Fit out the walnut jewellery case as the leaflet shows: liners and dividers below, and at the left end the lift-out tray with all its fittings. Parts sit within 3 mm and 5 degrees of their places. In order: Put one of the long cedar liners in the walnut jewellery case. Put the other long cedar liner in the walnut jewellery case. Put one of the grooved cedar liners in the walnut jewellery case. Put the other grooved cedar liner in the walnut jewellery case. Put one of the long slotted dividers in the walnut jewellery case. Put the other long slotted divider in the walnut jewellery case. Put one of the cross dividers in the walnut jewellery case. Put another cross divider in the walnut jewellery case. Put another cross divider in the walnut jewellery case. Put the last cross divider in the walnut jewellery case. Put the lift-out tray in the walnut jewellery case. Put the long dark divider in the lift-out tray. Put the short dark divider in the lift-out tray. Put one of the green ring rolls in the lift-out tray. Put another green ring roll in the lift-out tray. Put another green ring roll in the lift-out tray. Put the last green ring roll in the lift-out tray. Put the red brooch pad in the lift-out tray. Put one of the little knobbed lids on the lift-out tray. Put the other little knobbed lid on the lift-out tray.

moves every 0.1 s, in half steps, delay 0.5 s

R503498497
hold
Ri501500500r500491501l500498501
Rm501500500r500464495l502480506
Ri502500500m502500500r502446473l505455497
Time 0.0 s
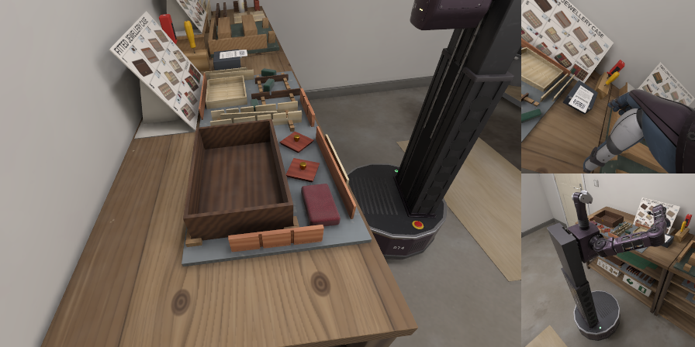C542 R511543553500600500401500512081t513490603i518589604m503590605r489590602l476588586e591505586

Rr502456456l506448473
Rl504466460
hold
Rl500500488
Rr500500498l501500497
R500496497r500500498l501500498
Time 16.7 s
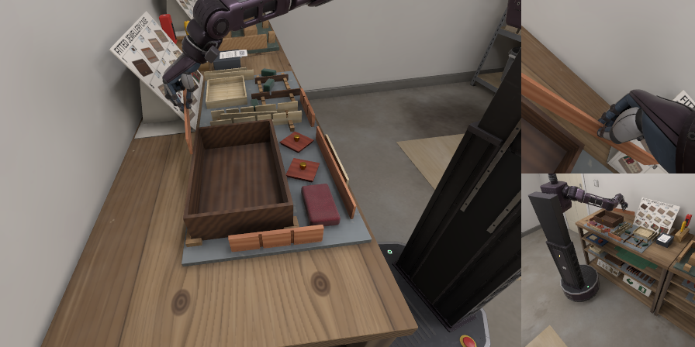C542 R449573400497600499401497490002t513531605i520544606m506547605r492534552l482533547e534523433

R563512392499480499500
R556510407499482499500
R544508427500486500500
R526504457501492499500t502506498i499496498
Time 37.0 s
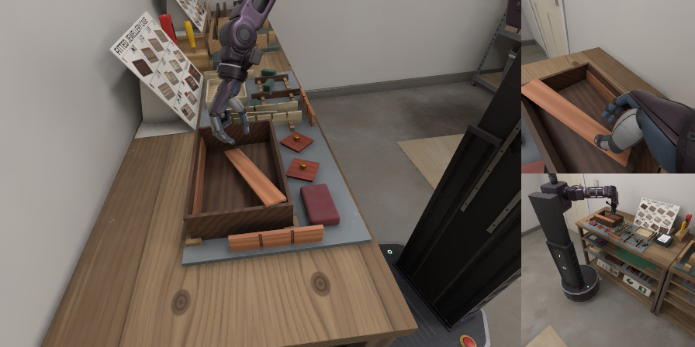C542 R481584376539590479415526454027t512519604i520559605m506559606r492534556l482533550e525499430

hold
hold
R503498500
hold
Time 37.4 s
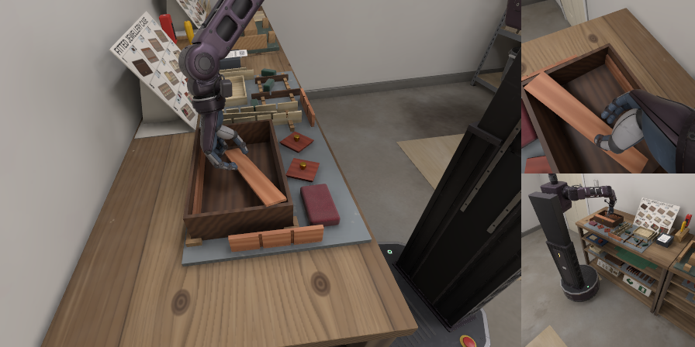C542 R481590364565576507434560454027t512519604i520559605m506559606r492534556l482533550e514507404

hold
hold
hold
hold
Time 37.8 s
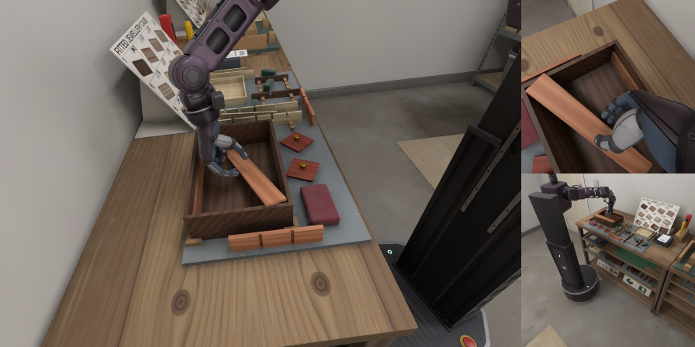C542 R481591362569572511439566456027t512519604i520559605m506559606r492534556l482533550e514510398

hold
R503498500
R504500502
hold
hold
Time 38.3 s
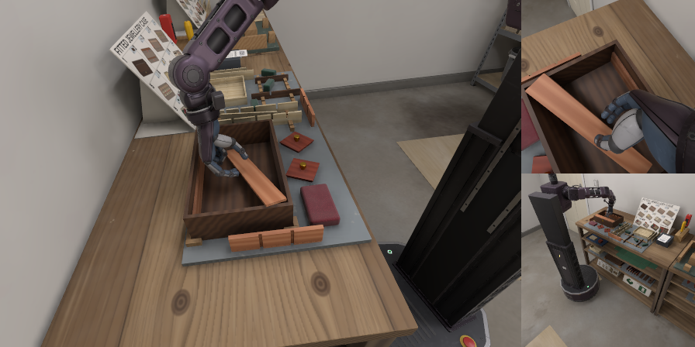C542 R481591362568572511438565456027t512519604i520559605m506559606r492534556l482533550e514509398

hold
R503512500
R506528500
R511534503500498500500
R515530505
R514518503
hold
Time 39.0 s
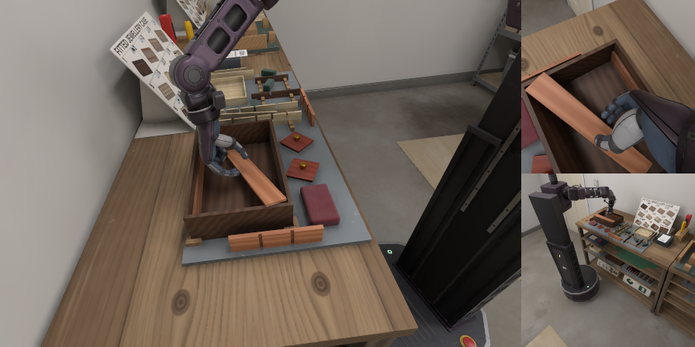C542 R481591363568572511438565456027t512519604i520559605m506559606r492534556l482533550e514509399

hold
hold
Rt500505501i500494500m500494500
hold
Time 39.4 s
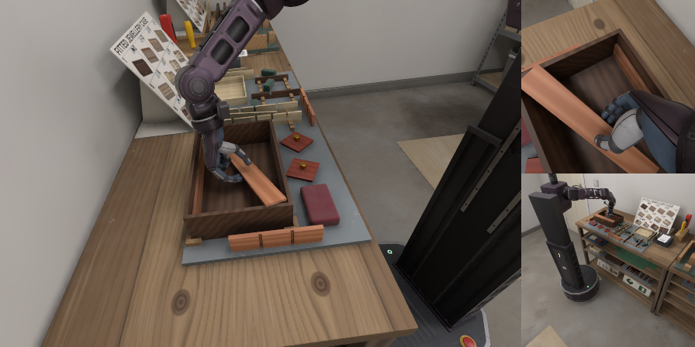C542 R483597363569572512439566456027t512519604i520559605m506559606r492534556l482533550e514513398

Rt500505500i500494500m500494500
Rt500506500i499494500m500494500
Rt500506500i500494500m500494500
Rt500505500i500494500m500494500
Rt500506500i500494500m499494500
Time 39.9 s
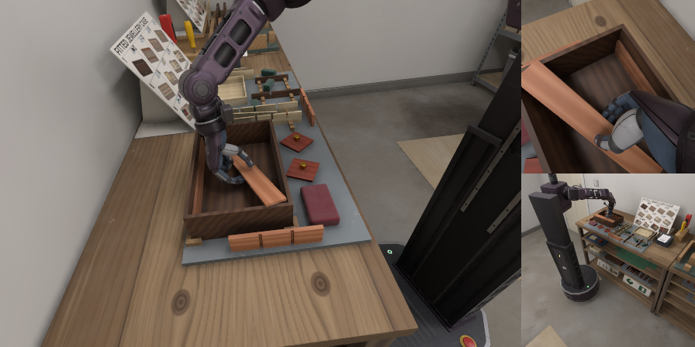C542 R484598364568572512439565456022t512521605i520556606m506556606r492534556l482533550e515514398

Rt500503499i499498499
Rt501507497i499497498m499498498r500500499l500500499
Rt501507497m500499498r500500497l500500498
R503496500t501507498
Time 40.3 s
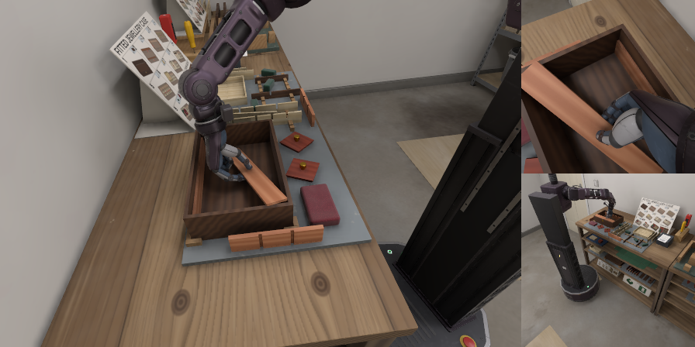C542 R484598364568572512439565456010t512527605i520550606m506550606r492534556l482533550e515514398

R503484500l500500498
R501466499r500500498l500500498
R501448499500502508500
R504438499498504518500t500503499m500498499
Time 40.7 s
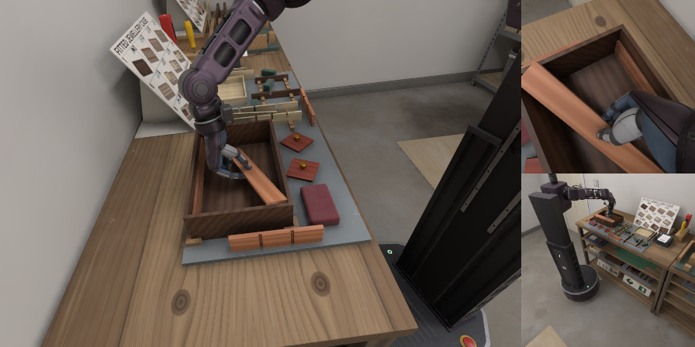C542 R484598364568572512439565456005t512528605i520546605m505545606r492534556l482533550e515514398

R508438503497506532500
R513448505497506544500e518436579
R518458505495508551500r499501499l500500499e527454582
R524466505494508552500e534480580
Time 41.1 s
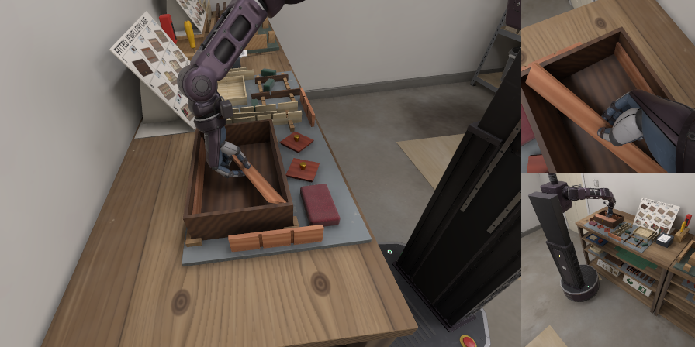C542 R483594364568572512439565456002t513531604i520546605m505546605r492534552l482533547e514509401

R530476505494506552500e540506578
R531484507495506554500e543526572
R531488510495508551500e542532562
R527488508494508546500e535528547
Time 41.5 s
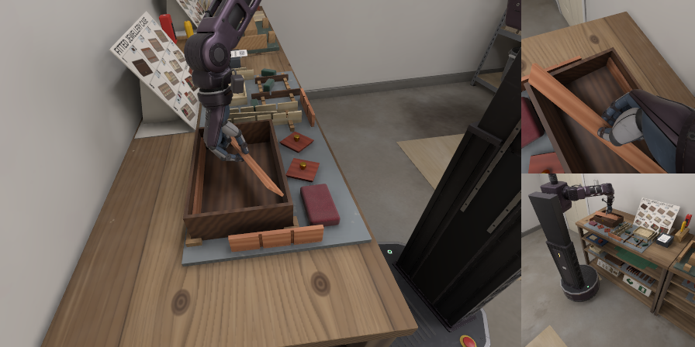C542 R484585364554584509426552457003t513531604i520546605m505546605r492534552l482533547e515499412

R517490503496504531500
hold
R501500499
Rt499503499
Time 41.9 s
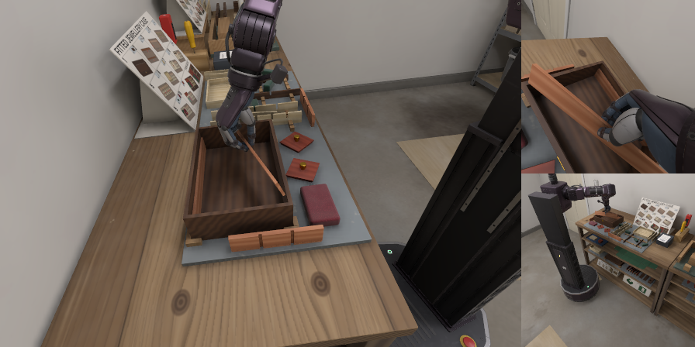C542 R488580366517598503410517460003t513531604i520546605m505546605r491534551l482533546e524500430

hold
hold
hold
hold
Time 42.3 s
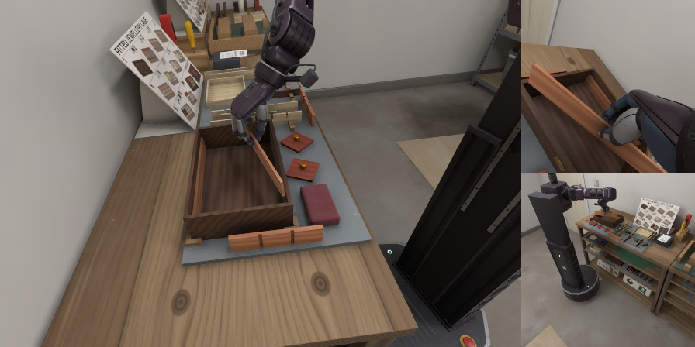C542 R490579367500600501407500462003t513531604i520546605m505546605r491534551l482533546e527502433

R503516500491498511500
R504534502484498518500
R507552502485498514500
R507560499
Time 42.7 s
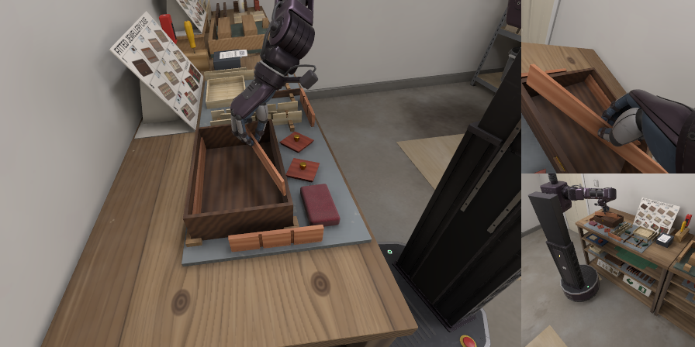C542 R490579367500600501407500462003t512531604i520546605m505546605r491534551l482533546e527502433

R505564493
R505564490
R505554493
R503542497e496522484
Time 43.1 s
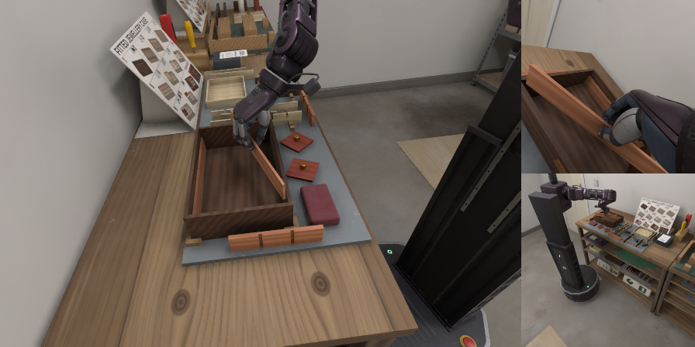C542 R490583367493600494408491462003t512531604i520546605m505546605r491534551l482533546e529505435

R504526499
R501510499
hold
hold
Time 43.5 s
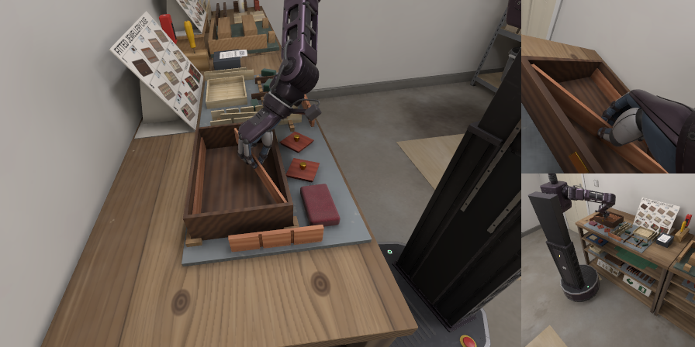C542 R491596366492599493408490461003t512531604i520546605m505546605r491534551l482533546e529513432

Rt500502500i500499500m500499500
Rt500501500i500499500m500499500
Rt500498500i500502500m500502500
Rt500496500i500504500m500504500
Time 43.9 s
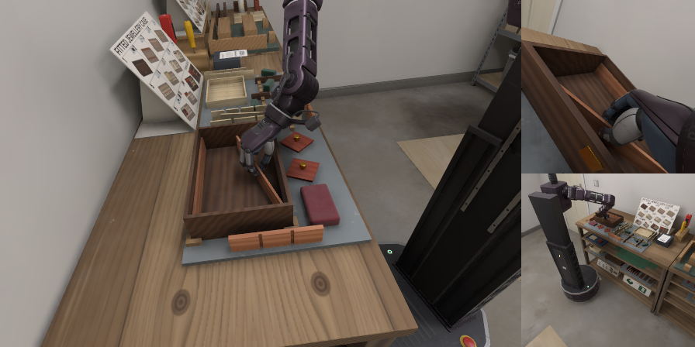C542 R491600366492599493408490461002t512531604i520546605m505546605r491534551l482533546e528516430

hold
Rt500498500i500503500m500504500r500500501l500500501
Ri500502500m500503500r500500502
Rt501500500i500502500r500499503l500499503
R501488499l501499502
R501468499r500500502l501499502
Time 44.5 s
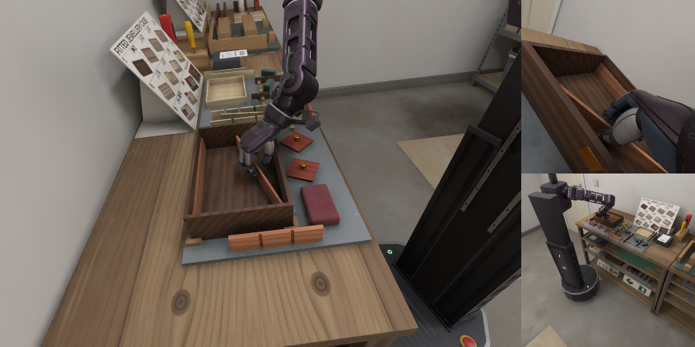C542 R491600366492599493408490461008t512528604i520548605m505548605r491534551l482533546e528516430

R501462499r500500502l501500501
hold
hold
R501498499l500500501
